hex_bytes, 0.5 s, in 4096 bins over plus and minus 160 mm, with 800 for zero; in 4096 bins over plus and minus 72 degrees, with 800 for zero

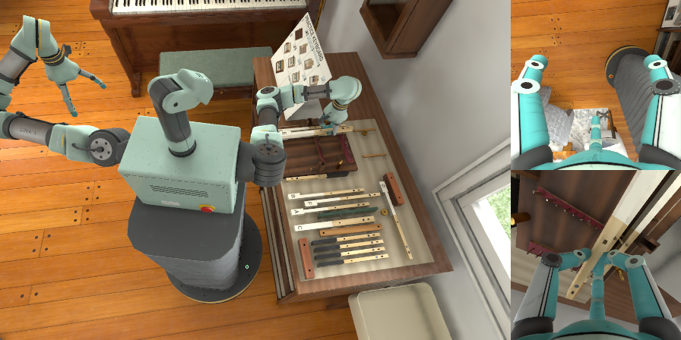R 359 974 725, -2 100 -3, -13 3 99, 7, tips 0 -16 145, 6 7 142, -4 7 142. L -574 782 700, 0 100 0, 83 0 56, 142, tips 0 82 147, 71 -41 147, -71 -41 147. Base. Camera 1082, 4 88 47, 100 -5 0

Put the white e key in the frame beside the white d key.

7FC80782B800800800EA4800800800800800800800800800800800800800800800000800800800800800800800800800800800800
